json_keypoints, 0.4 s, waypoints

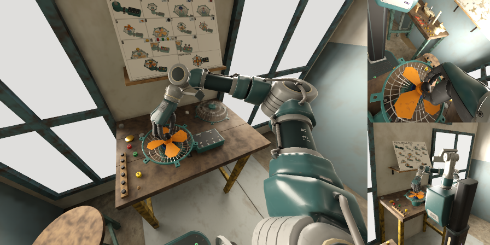R 410 -84 143, 0 -1 -100, -43 90 -1, 21, tips 14 28 124, 24 64 126, 6 64 126, -10 40 65, -21 39 59. Base. Head -21 43. Camera 70 -33 498, 71 -26 -66, -36 -93 -2
{"arm": {"points": [410.4, -82.5, 263.4, 418.9, -102.4, 143.6, 401.3, -65.1, 143.3], "thumb": [14.0, 28.1, 124.4], "index": [23.8, 64.4, 125.8], "middle": [6.2, 64.5, 125.6], "ring": [-9.7, 40.4, 65.2], "little": [-21.2, 38.9, 59.1]}, "base": [0.0, 0.0, 0.000], "head": [-0.364, 0.759]}

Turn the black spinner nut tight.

{"arm": {"points": [409.5, -82.1, 262.0, 404.4, -93.5, 142.1, 414.4, -70.7, 142.0], "thumb": [16.7, 41.8, 120.4], "index": [22.6, 55.8, 123.6], "middle": [6.2, 57.0, 122.7], "ring": [-9.7, 40.4, 60.7], "little": [-20.1, 39.2, 54.8]}, "base": [0.0, -0.1, 0.000]}
